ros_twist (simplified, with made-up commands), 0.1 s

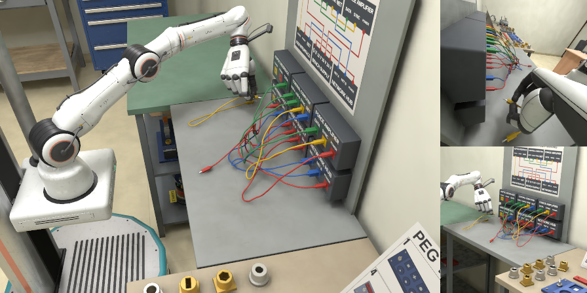R 712 197 61, 27 -22 -94, -50 -86 5, 0, tips 24 54 155, 26 79 157, 9 64 88, -15 62 79, -32 60 72. Base. Camera 428 -953 775, 11 78 -62, 99 -16 -3

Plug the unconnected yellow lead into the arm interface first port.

twist: {linear: {x: 0.005, y: -0.005, z: 0.000}, angular: {x: -0.04, y: 0.02, z: 0.21}}
gripper: {position: 0.000}
thumb: {thumb_x: -0.003, thumb_y: -0.044, thumb_z: 0.025}
index: {index_x: -0.003, index_y: 0.039, index_z: 0.025}
middle: {middle_x: 0.000, middle_y: 0.000, middle_z: 0.000}
ring: {ring_x: 0.000, ring_y: 0.000, ring_z: 0.000}
little: {little_x: -0.007, little_y: 0.010, little_z: -0.009}
cmd_vel: {linear: {x: 0.000, y: 0.000}, angular: {z: 0.00}}
